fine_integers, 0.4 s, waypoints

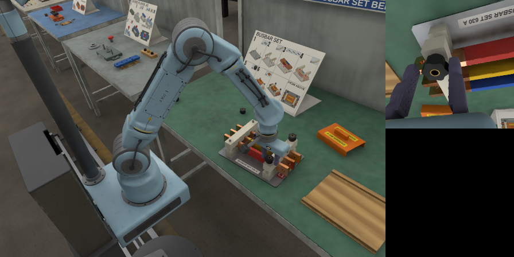R 441 -233 106, 0 0 -100, -6 100 0, 40. Camera -119 -666 824, 42 65 -63, 78 -62 -12
44100,-23323,10609,1003,-31376,6,3976

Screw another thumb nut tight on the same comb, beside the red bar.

42742,-24196,10594,15293,-27405,55,3976
